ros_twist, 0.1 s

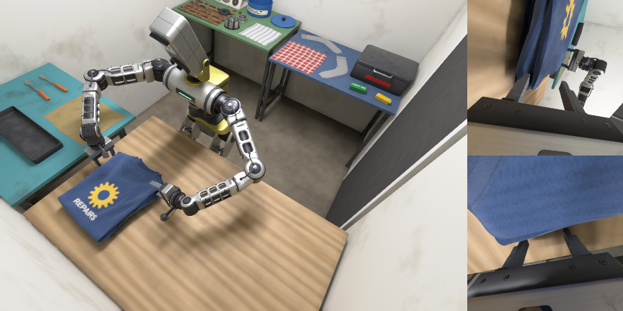R 497 -178 812, 0 0 -100, 100 1 0, 70. L 475 146 864, 3 -93 -37, 2 -37 93, 60. Base. Camera 749 663 1841, -52 -30 -80, -59 81 8

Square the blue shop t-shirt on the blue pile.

right_twist: {linear: {x: 0.000, y: 0.000, z: 0.000}, angular: {x: 0.00, y: 0.00, z: 0.00}}
right_gripper: {position: 0.070}
left_twist: {linear: {x: 0.000, y: -0.035, z: -0.009}, angular: {x: 0.02, y: -0.04, z: 0.05}}
left_gripper: {position: 0.060}
cmd_vel: {linear: {x: 0.000, y: 0.000}, angular: {z: 0.00}}
